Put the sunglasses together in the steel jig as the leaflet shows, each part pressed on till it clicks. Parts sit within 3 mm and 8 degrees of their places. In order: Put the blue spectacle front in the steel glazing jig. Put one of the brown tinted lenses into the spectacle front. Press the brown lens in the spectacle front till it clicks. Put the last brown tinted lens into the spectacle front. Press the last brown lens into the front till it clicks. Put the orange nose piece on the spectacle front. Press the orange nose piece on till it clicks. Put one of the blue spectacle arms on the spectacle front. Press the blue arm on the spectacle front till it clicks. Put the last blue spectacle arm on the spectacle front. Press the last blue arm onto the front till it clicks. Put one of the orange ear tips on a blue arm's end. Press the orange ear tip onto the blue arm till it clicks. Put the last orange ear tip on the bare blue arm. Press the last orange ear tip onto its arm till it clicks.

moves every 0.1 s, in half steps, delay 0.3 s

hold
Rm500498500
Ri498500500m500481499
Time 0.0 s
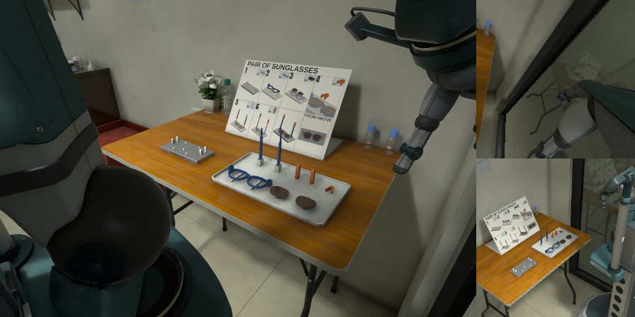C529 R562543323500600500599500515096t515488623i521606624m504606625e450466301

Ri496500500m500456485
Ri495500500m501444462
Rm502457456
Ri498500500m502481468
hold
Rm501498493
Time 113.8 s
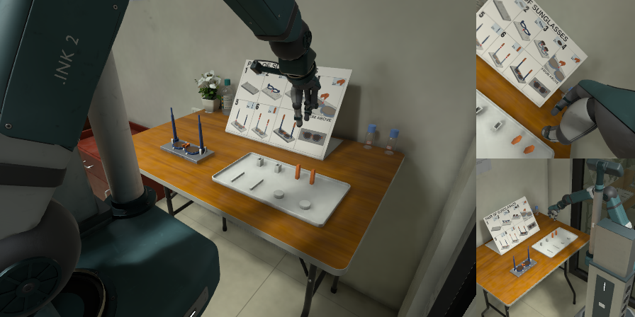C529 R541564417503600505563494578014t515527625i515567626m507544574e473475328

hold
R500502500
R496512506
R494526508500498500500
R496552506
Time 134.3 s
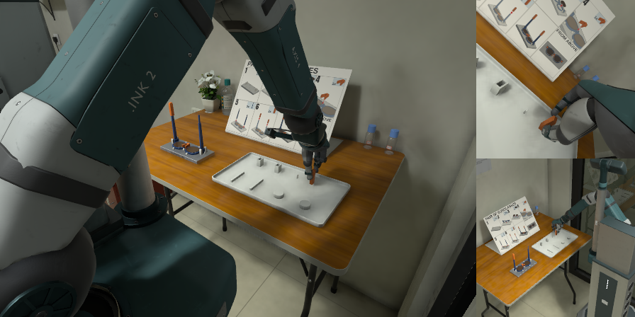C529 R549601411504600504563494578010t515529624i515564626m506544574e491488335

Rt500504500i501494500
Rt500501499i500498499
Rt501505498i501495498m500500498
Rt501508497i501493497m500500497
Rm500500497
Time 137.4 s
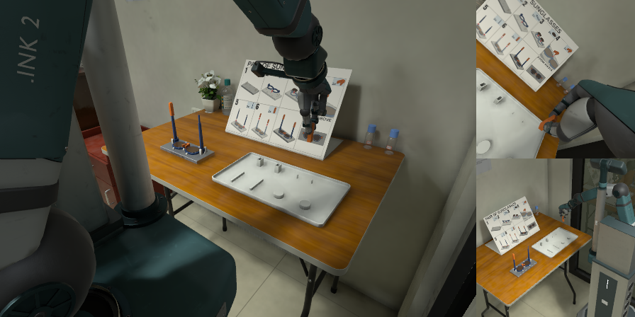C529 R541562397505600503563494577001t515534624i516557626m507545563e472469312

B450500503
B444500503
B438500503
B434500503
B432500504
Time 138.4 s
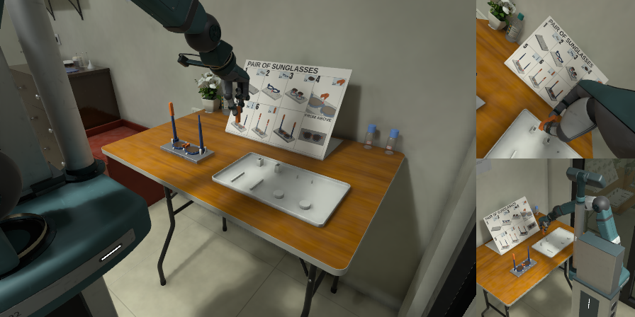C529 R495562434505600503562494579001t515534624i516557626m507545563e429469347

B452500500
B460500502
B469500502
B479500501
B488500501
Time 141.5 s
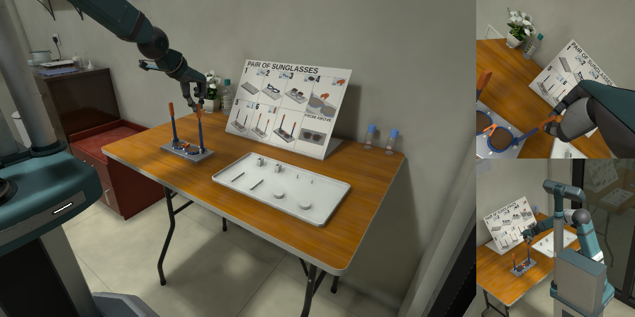C529 R467567456508600506565490576002t515534624i516556625m507546563e398470373

Rt500499500i500501500
Rt500497500i500503500
Rt500495500i499505500
Rt500493500i499509500m500499505
Rt500496500i499507500m500498507
Rm500499504
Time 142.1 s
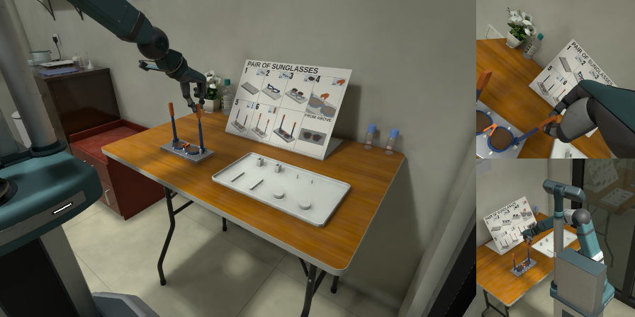C529 R467567456507600506565490576005t515532624i516558625m507546562e398470373

R500498500m500499506
R500484500m500500505
R500470500m500500505
R498466500
R498468498m499500502
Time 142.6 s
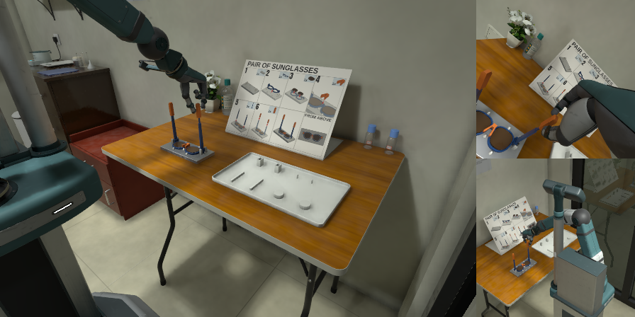C529 R467567457507600506565490576013t515527624i515566625m507543570e398470373

R494480494496500504500
R488492486492500508500
R487498484490500508500
R488500486492500508500
R492500492
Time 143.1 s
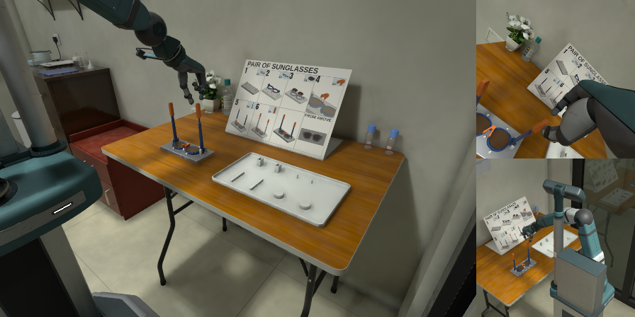C529 R466560455506600504565493576013t515527624i515566625m506543574e395469370

R498500496498500502500
hold
R500500500
hold
hold
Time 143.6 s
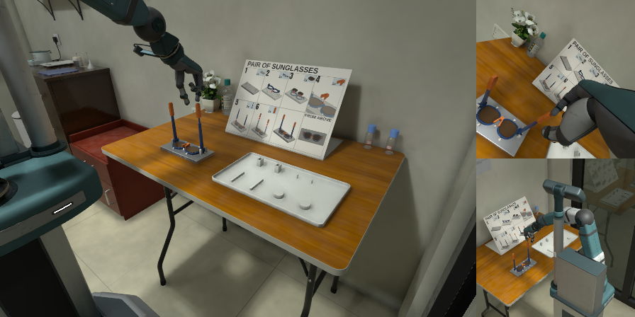C529 R464560453501600499565500576013t515527624i515566625m506543574e394468369

R500502500
R500506500
R500512500
R500518500
R498524498
R498528498
R500528498
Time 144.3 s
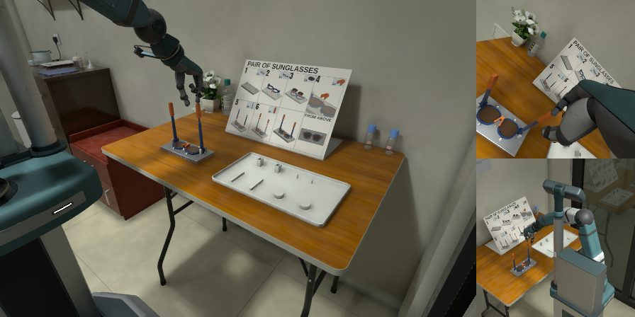C529 R464561453501600499565500576013t515527624i515566625m506543574e395468370

R498532498
R500526498i500502501
hold
hold
Ri499502501
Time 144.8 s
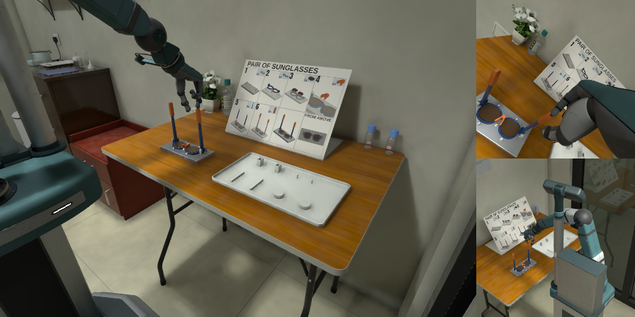C529 R464566453502600500565499576012t515527624i515565625m506543574e396469371

R498512498i499503501
R498500498498500502500
R500484500500500500500
R500464500
R494450494t500494500i500505500
R483450477t500487500i500511499
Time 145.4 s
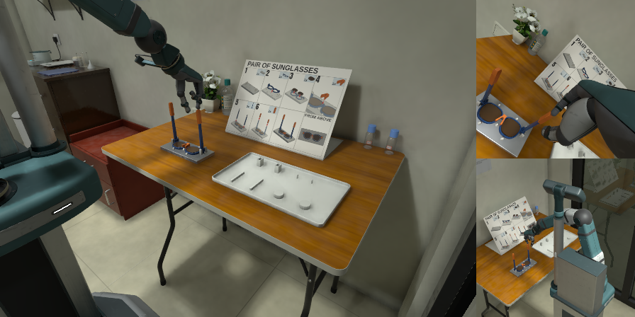C529 R463565453502600500565499576014t515527624i515568626m506543574e396469371

R469456461t500488500
R465464457
R469474463
R483488477
hold
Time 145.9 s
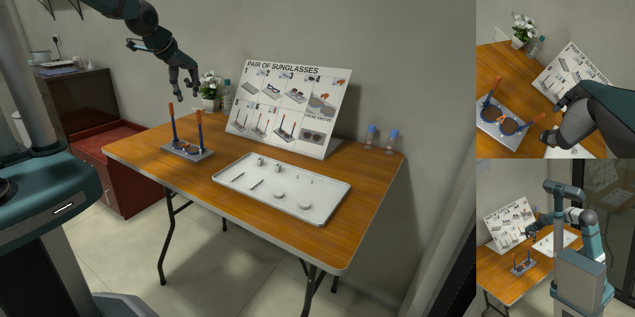C529 R460554448502600501565498576028t515517624i515577625m506543574e389466364

hold
hold
hold
hold
hold
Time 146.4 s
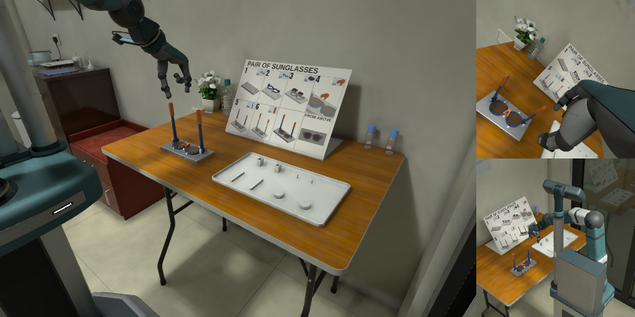C529 R456551443502600500565498576032t515514624i515579625m506543574e384465358

hold
hold
hold
hold
hold
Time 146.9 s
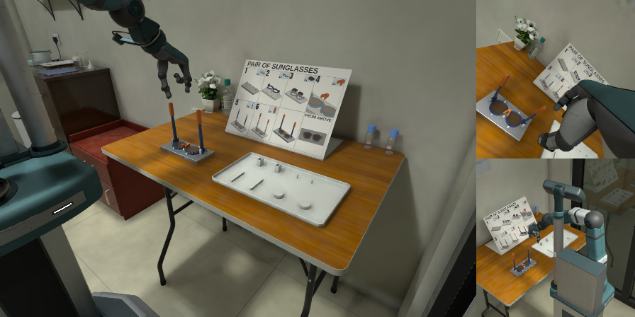C529 R456551443502600500565498576032t515514624i515579625m506543574e384465358

hold
hold
hold
hold
hold
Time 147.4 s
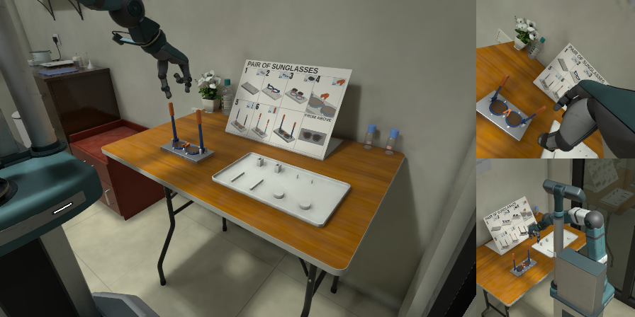C529 R456551443502600500565498576032t515514624i515579625m506543574e384465358

done
